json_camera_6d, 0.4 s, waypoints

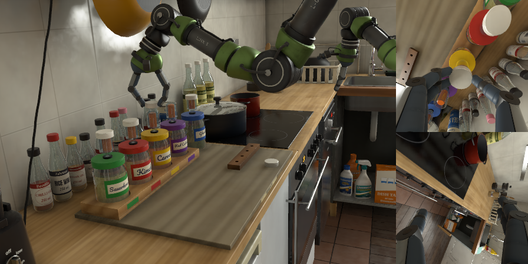R 514 -236 1507, -20 44 88, -26 -89 38, 126, tips 0 -75 146, 12 74 147, -12 74 147. L -137 -89 1128, 8 96 28, -100 8 0, 33, tips 0 25 144, 12 -25 146, -12 -26 146. Base. Camera 460, -6 -96 -28
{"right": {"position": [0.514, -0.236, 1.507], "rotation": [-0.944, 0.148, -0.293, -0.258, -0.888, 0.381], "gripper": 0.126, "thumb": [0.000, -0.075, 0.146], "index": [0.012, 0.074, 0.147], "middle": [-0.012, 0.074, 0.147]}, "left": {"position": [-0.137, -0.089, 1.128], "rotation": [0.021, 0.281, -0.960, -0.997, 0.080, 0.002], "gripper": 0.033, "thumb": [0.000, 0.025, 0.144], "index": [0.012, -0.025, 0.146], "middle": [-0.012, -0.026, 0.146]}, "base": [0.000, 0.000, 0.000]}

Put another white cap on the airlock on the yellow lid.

{"right": {"position": [0.514, -0.236, 1.507], "rotation": [-0.944, 0.148, -0.293, -0.258, -0.888, 0.381], "gripper": 0.126, "thumb": [0.000, -0.075, 0.146], "index": [0.012, 0.074, 0.147], "middle": [-0.012, 0.074, 0.147]}, "left": {"position": [-0.137, -0.072, 1.133], "rotation": [0.021, 0.284, -0.959, -0.996, 0.092, 0.005], "gripper": 0.018, "thumb": [0.000, 0.001, 0.135], "index": [0.012, -0.003, 0.139], "middle": [-0.012, -0.005, 0.139]}, "base": [0.000, 0.000, 0.000]}
